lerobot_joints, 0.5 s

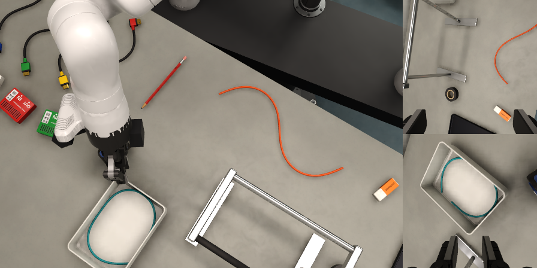R joints -126 -36 -104 98 -59 62 -25, 585 -214 201, 39 18 -90, -81 -40 -43, 26. L joints 22 -26 0 116 -1 58 68, 331 212 342, 48 -22 -85, -87 -6 -48, 85. Camera 628 -27 948, -21 -10 -97, -40 92 0
{"right_j1.pos": -126.5, "right_j2.pos": -35.6, "right_j3.pos": -103.8, "right_j4.pos": 98.3, "right_j5.pos": -59.3, "right_j6.pos": 61.7, "right_j7.pos": -25.0, "right_grip.pos": 31, "left_j1.pos": 22.4, "left_j2.pos": -25.7, "left_j3.pos": 0.2, "left_j4.pos": 115.8, "left_j5.pos": -1.2, "left_j6.pos": 57.9, "left_j7.pos": 68.2, "left_grip.pos": 100}

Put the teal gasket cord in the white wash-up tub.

{"done": true}
